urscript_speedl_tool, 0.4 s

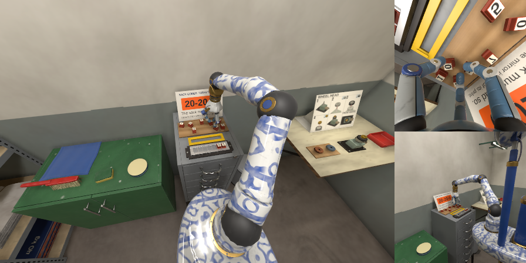R 90 540 581, -1 100 -1, -31 1 95, 31, tips 0 -40 147, 13 8 147, -14 8 147. Base. Head -10 48. Camera 605, 0 74 67, 100 0 0

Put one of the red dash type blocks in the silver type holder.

speedl(in_tool([-0.012, 0.097, 0.005, -0.01, -0.02, -0.09]), a=5)
rq_move(199)
set_thumb([0.000, 0.000, 0.000])
set_index([0.000, 0.000, 0.000])
set_middle([0.000, 0.000, 0.000])
set_base([0.000, 0.000, 0.000])
set_head([0.00, 0.00])
